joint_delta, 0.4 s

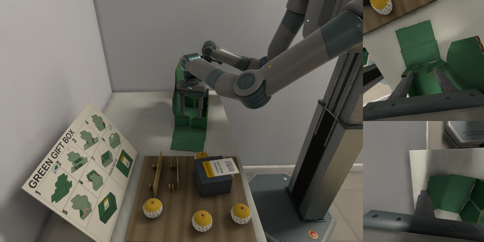R joints 7 10 10 103 1 -100 -2, 520 -413 51, 18 -16 -97, 16 98 -13, 0. L joints 50 4 -71 74 49 -91 -44, 582 -51 85, -1 0 -100, 96 -28 -1, 71. Torso joints 927. Base. Camera 635 897 689, 0 -83 -56, -100 1 -1

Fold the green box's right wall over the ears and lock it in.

R495468555539604512496514 L490500492484488519495501 T498 B500500500
